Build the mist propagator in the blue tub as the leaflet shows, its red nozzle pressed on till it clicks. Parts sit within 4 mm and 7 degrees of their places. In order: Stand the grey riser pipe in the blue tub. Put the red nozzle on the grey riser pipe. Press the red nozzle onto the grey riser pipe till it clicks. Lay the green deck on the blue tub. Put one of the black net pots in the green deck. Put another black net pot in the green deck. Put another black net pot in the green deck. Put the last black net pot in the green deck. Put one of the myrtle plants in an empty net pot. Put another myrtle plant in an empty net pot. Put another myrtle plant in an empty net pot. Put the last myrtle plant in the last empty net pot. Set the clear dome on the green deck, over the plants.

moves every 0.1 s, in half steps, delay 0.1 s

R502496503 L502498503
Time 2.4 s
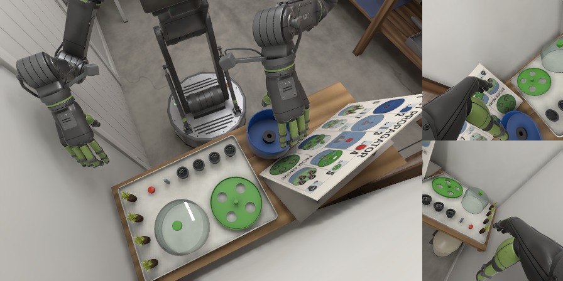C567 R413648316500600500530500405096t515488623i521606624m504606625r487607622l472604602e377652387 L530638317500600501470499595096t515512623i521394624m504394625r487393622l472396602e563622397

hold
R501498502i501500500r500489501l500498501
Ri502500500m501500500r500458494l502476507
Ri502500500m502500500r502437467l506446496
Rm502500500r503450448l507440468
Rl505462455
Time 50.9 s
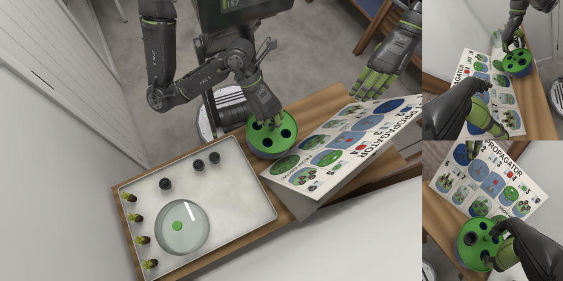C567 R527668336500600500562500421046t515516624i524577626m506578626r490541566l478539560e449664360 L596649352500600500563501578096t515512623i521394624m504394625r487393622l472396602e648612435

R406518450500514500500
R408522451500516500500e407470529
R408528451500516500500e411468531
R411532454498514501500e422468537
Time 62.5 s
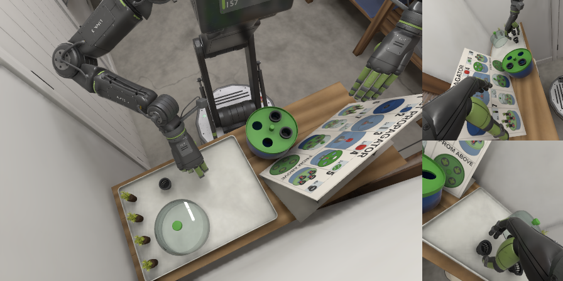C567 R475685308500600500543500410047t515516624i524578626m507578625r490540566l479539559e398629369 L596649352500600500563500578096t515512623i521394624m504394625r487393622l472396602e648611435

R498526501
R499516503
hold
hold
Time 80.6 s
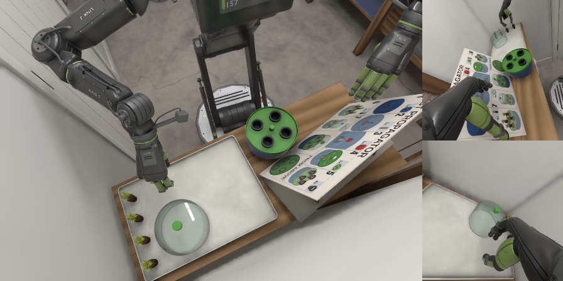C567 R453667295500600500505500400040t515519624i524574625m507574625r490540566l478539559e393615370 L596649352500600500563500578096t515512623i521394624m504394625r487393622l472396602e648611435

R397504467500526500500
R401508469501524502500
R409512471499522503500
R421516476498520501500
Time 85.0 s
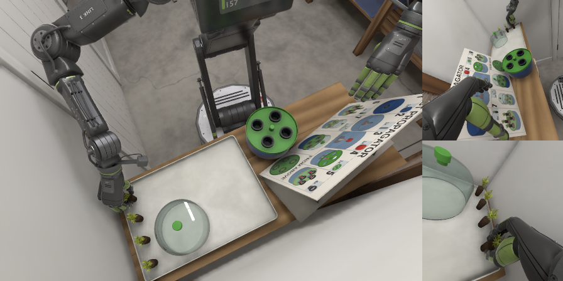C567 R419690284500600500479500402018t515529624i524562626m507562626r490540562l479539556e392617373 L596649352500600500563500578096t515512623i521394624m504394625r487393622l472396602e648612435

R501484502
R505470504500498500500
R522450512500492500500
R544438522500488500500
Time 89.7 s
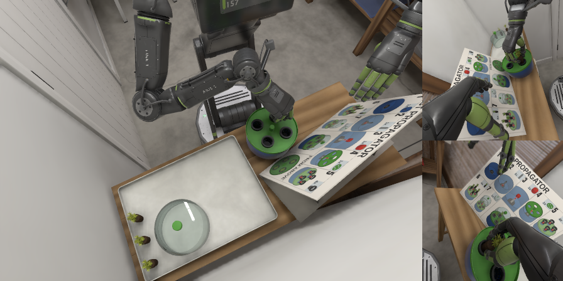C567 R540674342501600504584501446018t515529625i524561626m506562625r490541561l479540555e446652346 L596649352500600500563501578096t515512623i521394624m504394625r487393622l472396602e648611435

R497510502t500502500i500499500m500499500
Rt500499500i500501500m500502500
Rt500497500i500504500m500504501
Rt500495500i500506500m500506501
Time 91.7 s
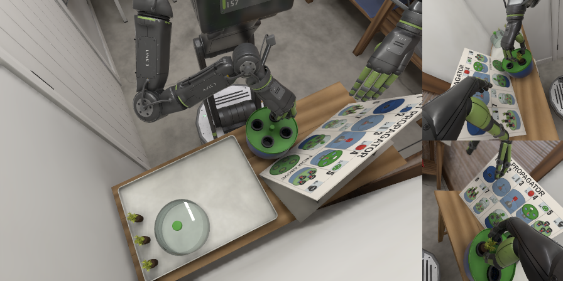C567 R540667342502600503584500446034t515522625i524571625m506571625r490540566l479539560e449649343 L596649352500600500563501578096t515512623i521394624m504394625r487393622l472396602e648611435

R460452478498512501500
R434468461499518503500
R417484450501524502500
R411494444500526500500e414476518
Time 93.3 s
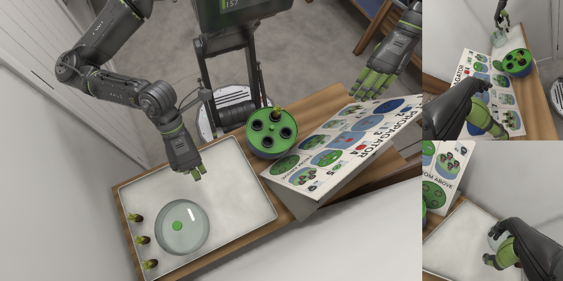C567 R475661300502600501531501405039t515520625i524574625m506574625r490540566l479539560e401627362 L596649352500600500563500578096t515512623i521394624m504394625r487393622l472396602e648611435

R411514444498526501500
R413516446498528501500
R413516446498528501500
R411516444498526501500
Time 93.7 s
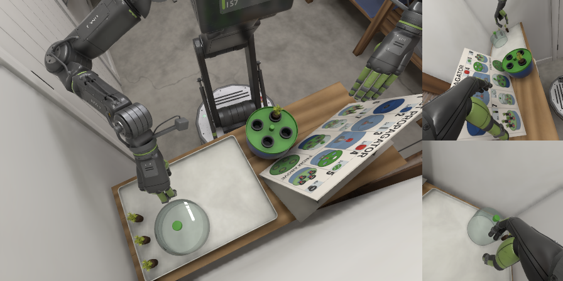C567 R456665287501600501512501401039t515520625i524574625m506574625r490540566l479539560e398623365 L596649352500600500563500578096t515512623i521394624m504394625r487393622l472396602e648611435

R411516444498526501500e501496497
R415518447499526503500e505500492
R420518451499524503500
R432518458498522501500
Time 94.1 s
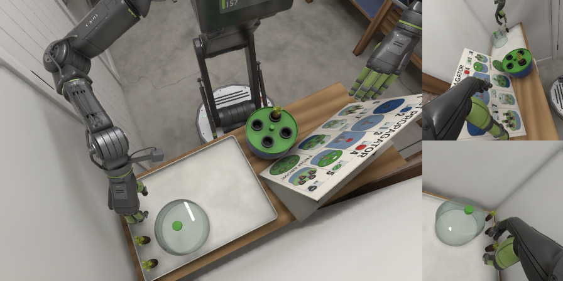C567 R437669275501600501492501400039t515520625i524574625m506574625r490540566l479539560e398622365 L596649352500600500563500578096t515512623i521394624m504394625r487393622l472396602e648611435

R452514471498516501500
R472510485498508501500
R489504493498504501500
hold
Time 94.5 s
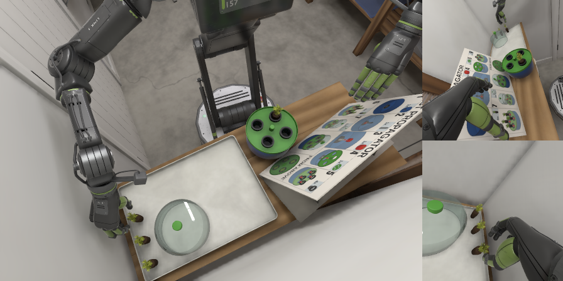C567 R425672268501600500480500402039t515520625i524574625m506574625r490540566l479539560e400624363 L596649352500600500563500578096t515512623i521394624m504394625r487393622l472396602e648611435

hold
hold
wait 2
R502496503
hold
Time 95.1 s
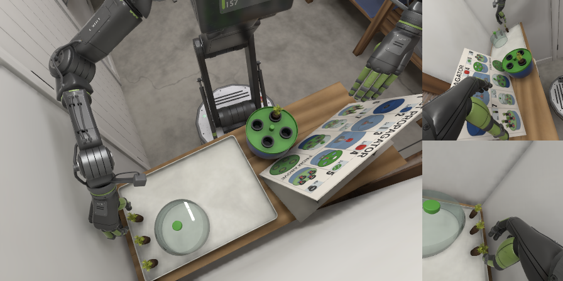C567 R425673267500600500479500402039t515520625i524574625m506574625r490540566l479539560e400625363 L596649352500600500563500578096t515512623i521394624m504394625r487393622l472396602e648611435

hold
hold
R502508503
R502520503
R502538503
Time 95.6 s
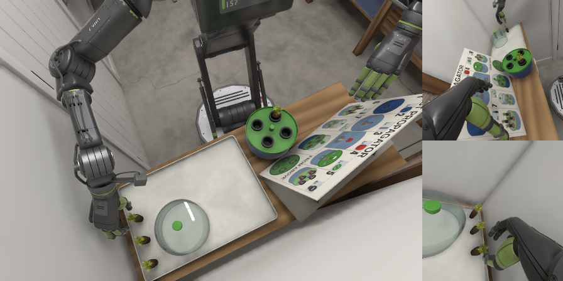C567 R425673267500600500479500402039t515520625i524574625m506574625r490540566l479539560e400625363 L596649352500600500563500578096t515512623i521394624m504394625r487393622l472396602e648611435

R502548503
R502554503
R501550502
R499540503
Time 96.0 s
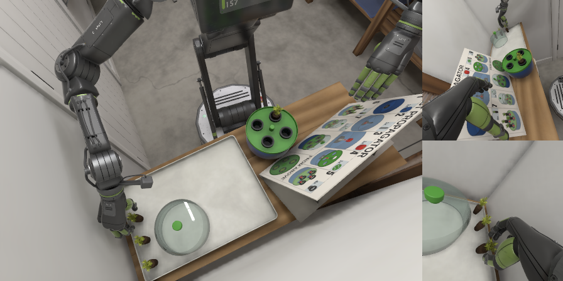C567 R426683268500600500479500402039t515520625i524574625m506574625r490540566l479539560e402629363 L596649352500600500563500578096t515512623i521394624m504394625r487393622l472396602e648611435

R499528503
R499512503
R501502502
hold
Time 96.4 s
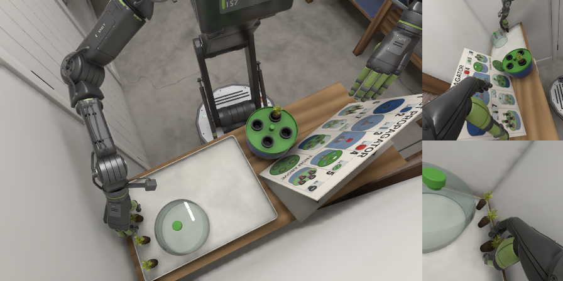C567 R425690268500600500479500402039t515520625i524574625m506574625r490540566l479539560e403632363 L596649352500600500563500578096t515512623i521394624m504394625r487393622l472396602e648611435

Rt500507500i500495500m500495500
hold
Rt500507500i500495500m500495500
Rt500506500i500495500m500495500
Rt500506500i500495500m500495500
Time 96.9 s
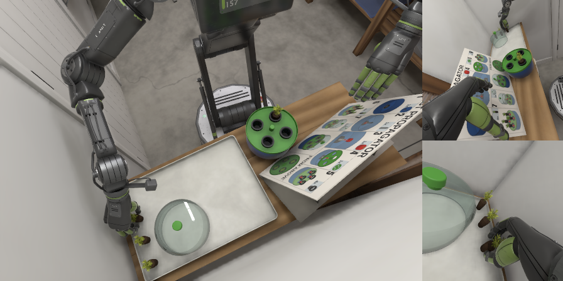C567 R426690268500600500479500402028t515526625i524569625m506569625r490540566l479539560e403632363 L596649352500600500563500578096t515512623i521394624m504394625r487393622l472396602e648611435

Rt500505500i500495500m500495500
Rt500506500i500495500m500495500
Rt500504498i499499499m500499499
Rt500507498i499499499m500499499r500501498l500500498
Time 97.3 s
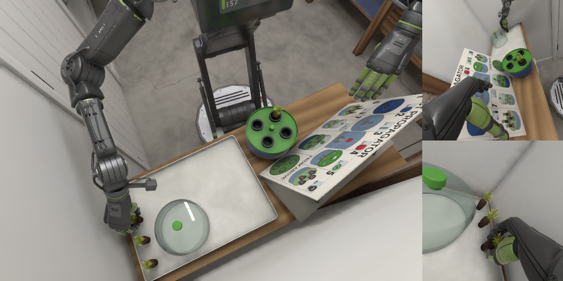C567 R426690268500600500479500402019t515530626i524564626m506564626r490540566l479539560e403632363 L596649352500600500563500578096t515512623i521394624m504394625r487393622l472396602e648611435

Rr500500497
Rt500505499i500497500m500498499l500500497
Rm500497499r500500497
hold
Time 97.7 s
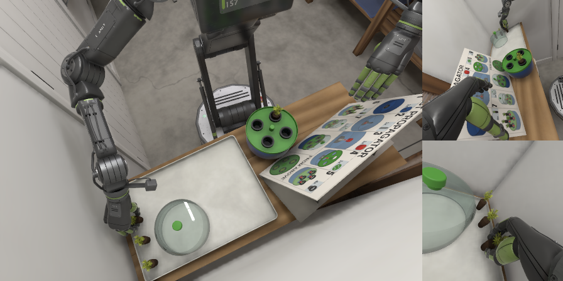C567 R426690268500600500479500402018t515532625i524565625m506565625r490540563l479539557e403632363 L596649352500600500563500578096t515512623i521394624m504394625r487393622l472396602e648611435

R501494502l500501499
R502484503
R505472509498498501500
R522458529500490500500
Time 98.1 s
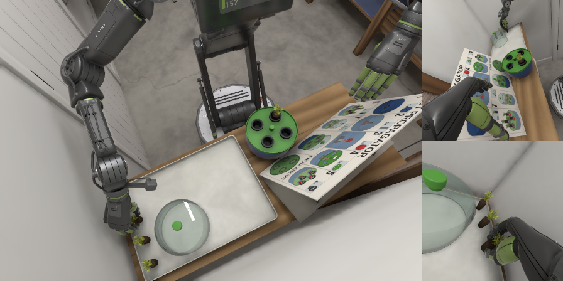C567 R426689268500600500479500402018t515532625i524565626m506565625r490540561l479540556e403631363 L596649352500600500563500578096t515512623i521394624m504394625r487393622l472396602e648611435

R541450552500484500500
R561450568500480500500
R571454576500476500500
R577460575502474499500
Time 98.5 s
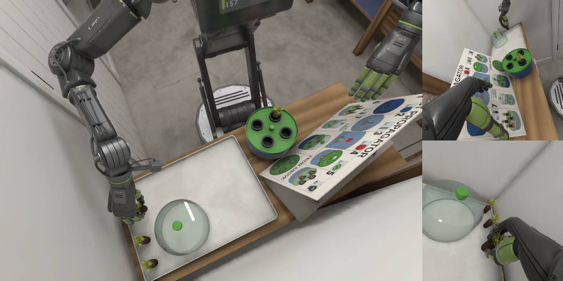C567 R434680277500600499489499401018t515532625i524565626m506565625r490540561l479540556e397625368 L596649352500600500563500578096t515512623i521394624m504394625r487393622l472396602e648611435

R582466572502472499500
R587470569502472499500
R588470566502472499500
R589470565502472499500e507506489
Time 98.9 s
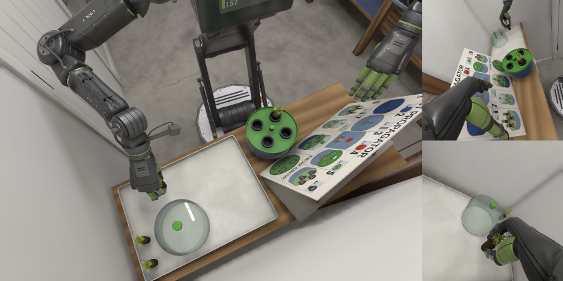C567 R451673292500600499510499400018t515532625i524565626m506565625r490540561l479540556e394620371 L596649352500600500563500578096t515512623i521394624m504394625r487393622l472396602e648611435

R590472562500472500500e515518482
R595474559500472500500e524532474
R597476555502472499500
R597476551502472499500
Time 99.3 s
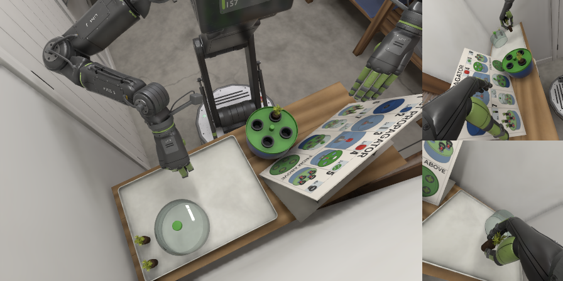C567 R471667305499600499530500405018t515532625i524565626m506565625r490540561l479540556e397624367 L596649352500600500563500578096t515512623i521394624m504394625r487393622l472396602e648612435

R600478548502470499500
R601480546500470500500
R601482541499472498500
R603484537499472498500
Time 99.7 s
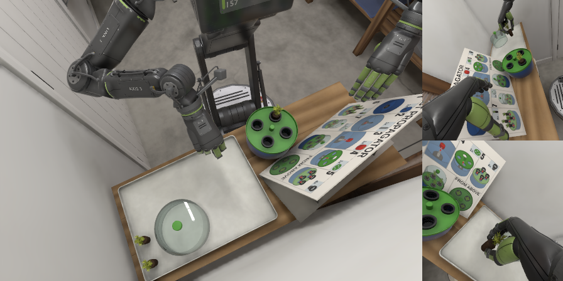C567 R493663316499600500550500413018t515532625i524565626m506565625r490540561l479540556e409635357 L596649352500600500563500578096t515512623i521394624m504394625r487393622l472396602e648611435

R605484536502472499500
R606486531502472499500
R607490528500472500500
R609496524499472498500
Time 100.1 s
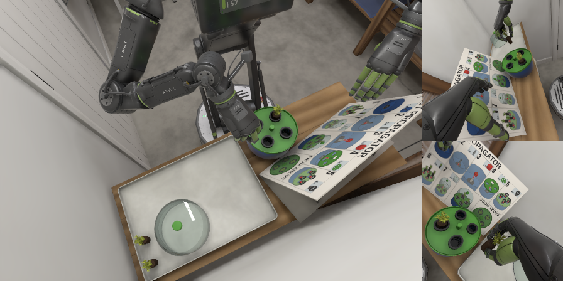C567 R516660323500600500567500426018t515532625i524565626m506565625r490540561l479540556e429643346 L596649352500600500563500578096t515512623i521394624m504394625r487393622l472396602e648611435

R606500519499472498500
R597510513499476498500
R585520509499480498500
R554526504501486497500
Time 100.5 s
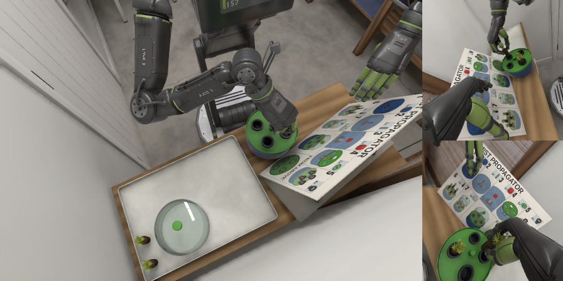C567 R539661327499600500581500441018t515532625i524565626m506565625r490540561l479540556e450645339 L596649352500600500563500578096t515512623i521394624m504394625r487393622l472396602e648611435

R523524502
R503514501
R498504501499500498500
hold
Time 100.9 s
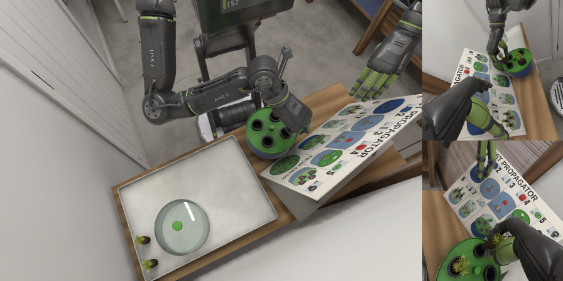C567 R547666327500600500584500446018t515532625i524565626m506565625r490540561l479540556e455647340 L596649352500600500563500578096t515512623i521394624m504394625r487393622l472396602e648611435

hold
hold
hold
R496496500t501505499i499497499r500501499l500500499
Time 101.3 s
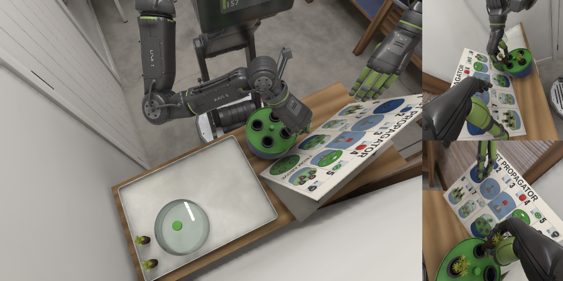C567 R547666327500600500584500446018t515532625i524565626m506565625r490540561l479540556e455647340 L596649352500600500563501578096t515512623i521394624m504394625r487393622l472396602e648611435

R494496501
hold
hold
hold
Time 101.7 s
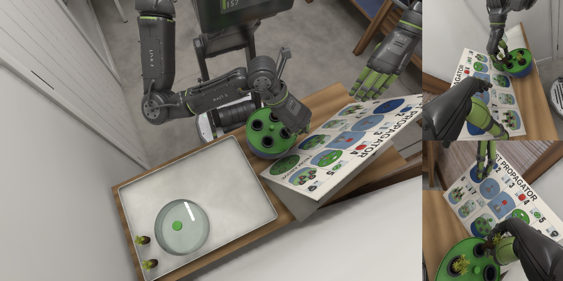C567 R547666327500600500584500446018t515531625i524565626m506564625r490541560l478540555e455647340 L596649352500600500563501578096t515512623i521394624m504394625r487393622l472396602e648611435

R496506500503500501500
R492516502504500500500
R493524504
R495528503
R498530501
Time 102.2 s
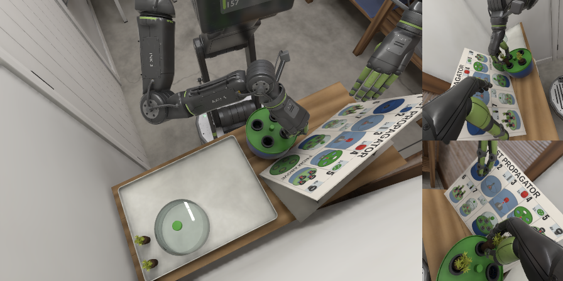C567 R546669328500600502584501446018t515531625i524565626m506564625r490541560l478540555e454648341 L596649352500600500563501578096t515512623i521394624m504394625r487393622l472396602e648611435

R498530501
R498526501
R497518502t500504499i500498499m500499500
R497510502t500501500i500499500
